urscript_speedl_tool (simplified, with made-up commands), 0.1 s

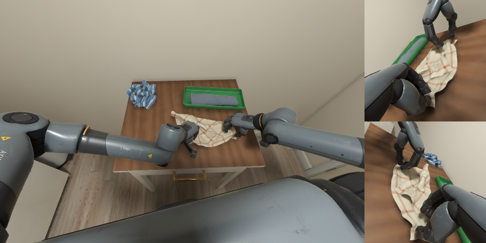R 230 594 336, -6 100 6, -79 -8 61, 29, tips 16 24 123, 26 69 125, 6 69 125, -14 68 121. L 39 604 304, 3 100 3, -56 5 -83, 0, tips 18 -43 121, 24 -57 124, 6 -57 124, -13 -53 121. Base. Head -13 56. Camera 1437, 0 83 55, 100 0 0

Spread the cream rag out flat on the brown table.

right: speedl(in_tool([-0.002, -0.004, 0.000, 0.00, 0.02, 0.06]), a=5)
right: rq_move(181)
right: set_thumb([0.000, 0.000, 0.000])
right: set_index([0.000, 0.000, 0.000])
right: set_middle([0.000, 0.000, 0.000])
right: set_ring([0.000, 0.000, 0.000])
left: speedl(in_tool([0.000, 0.000, 0.000, 0.00, 0.00, 0.00]), a=5)
left: rq_move(255)
left: set_thumb([0.000, 0.000, 0.000])
left: set_index([0.000, 0.000, 0.000])
left: set_middle([0.000, 0.000, 0.000])
left: set_ring([0.000, 0.000, 0.000])
set_base([0.000, 0.000, 0.00])
set_head([0.00, 0.00])
